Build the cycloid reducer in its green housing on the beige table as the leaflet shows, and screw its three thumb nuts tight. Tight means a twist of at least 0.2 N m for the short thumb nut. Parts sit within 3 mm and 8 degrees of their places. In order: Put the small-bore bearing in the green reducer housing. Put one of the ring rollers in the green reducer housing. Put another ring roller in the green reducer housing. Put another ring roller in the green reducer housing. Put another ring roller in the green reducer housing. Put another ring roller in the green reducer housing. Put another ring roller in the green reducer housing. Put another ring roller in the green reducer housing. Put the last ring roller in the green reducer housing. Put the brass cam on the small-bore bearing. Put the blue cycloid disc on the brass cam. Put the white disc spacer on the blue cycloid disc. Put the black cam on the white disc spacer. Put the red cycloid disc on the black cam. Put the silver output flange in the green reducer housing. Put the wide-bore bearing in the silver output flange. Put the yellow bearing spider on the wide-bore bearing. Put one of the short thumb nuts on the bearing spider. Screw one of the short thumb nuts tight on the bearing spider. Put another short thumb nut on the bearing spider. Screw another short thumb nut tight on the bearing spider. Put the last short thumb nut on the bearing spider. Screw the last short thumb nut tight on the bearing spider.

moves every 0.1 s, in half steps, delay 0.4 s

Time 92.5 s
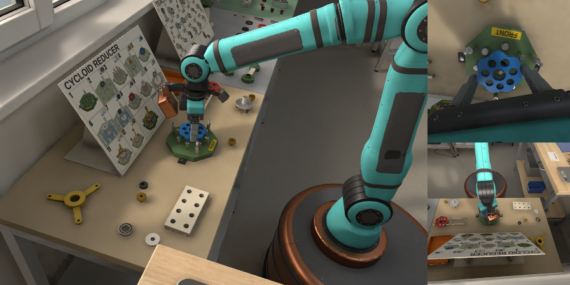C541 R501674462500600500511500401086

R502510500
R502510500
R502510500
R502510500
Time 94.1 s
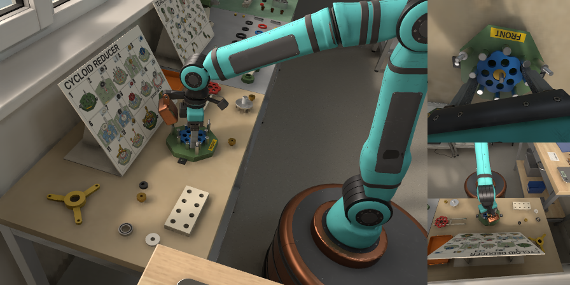C541 R501681462500600500511500401086

hold
hold
R502484498
R502460498
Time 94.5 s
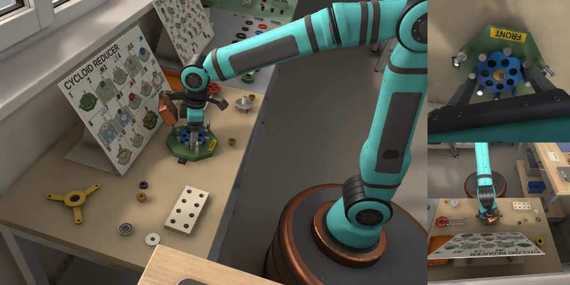C541 R501681462500600500511500401096

R499428490
R497404476
R490400447500500500460
R483414414500500500460
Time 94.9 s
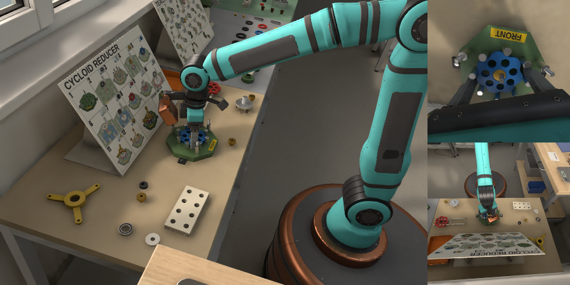C541 R501680462500600500511500401091

R478442385500500500460
R474468368
R474490363
R472504360
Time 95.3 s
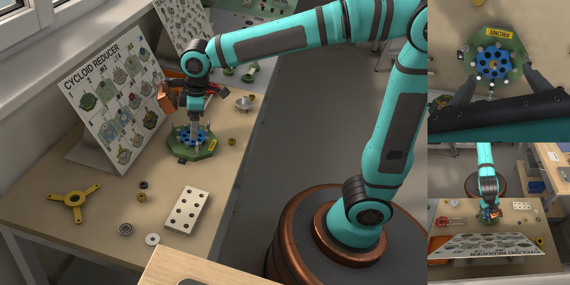C541 R500666457500600500511500401079

R473516360
R473522360
R474528361
R474534361
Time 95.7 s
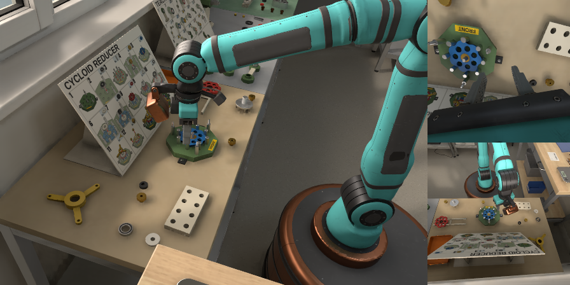C541 R496661437500600501510501401050

R474538363
R474540365
R474544367
R474548367
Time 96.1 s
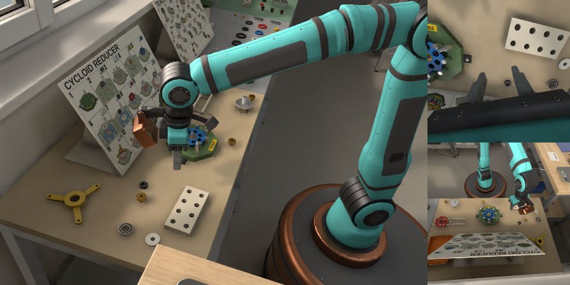C541 R491665414500600501511501401050

R475548373
R478548383
R482542404
R486538426
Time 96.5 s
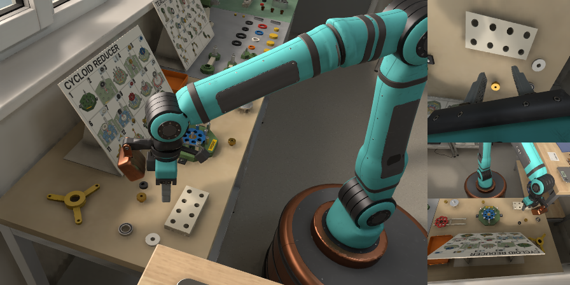C541 R487672392500600501511501401050

R491526451
R497516474
hold
hold
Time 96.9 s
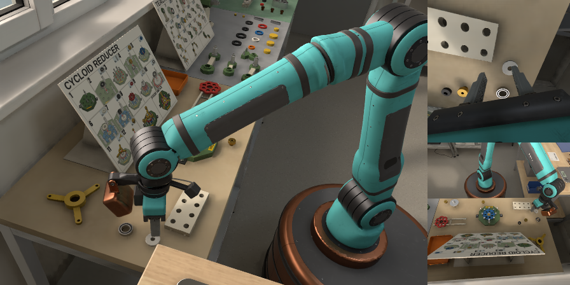C541 R483679374500600501511501401050

hold
hold
R502506502
R502516502
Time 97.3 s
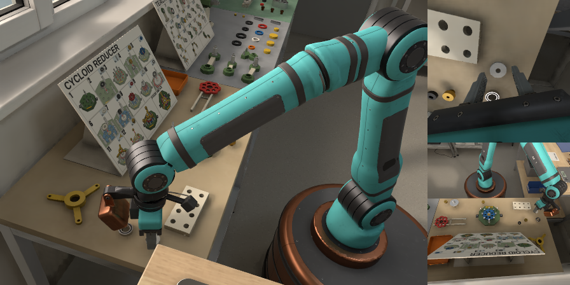C541 R482682369500600500510500401050

R502522502
R502520502
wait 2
R502498500
R502498500500500500460
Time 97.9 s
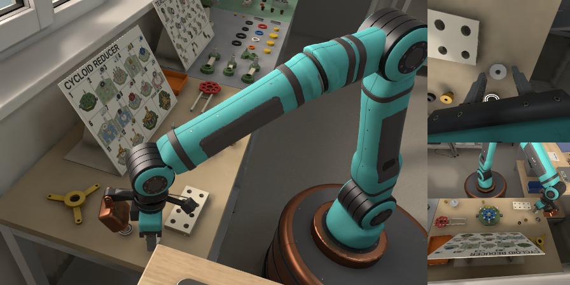C541 R482685369500600500510500401050

R502498500500500500460
R502498500500500500460
hold
hold
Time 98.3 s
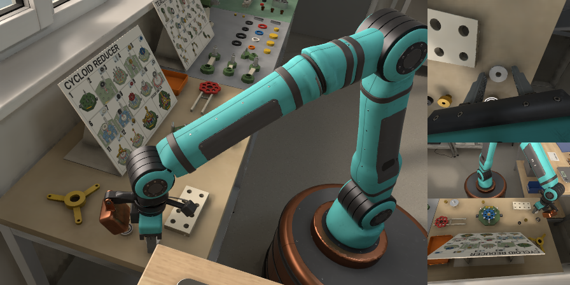C541 R482686369500600500510500401050

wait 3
R505478513
R507460529500496500500
R514442560500490502500
R520436591500482500500
R526436618500468500500
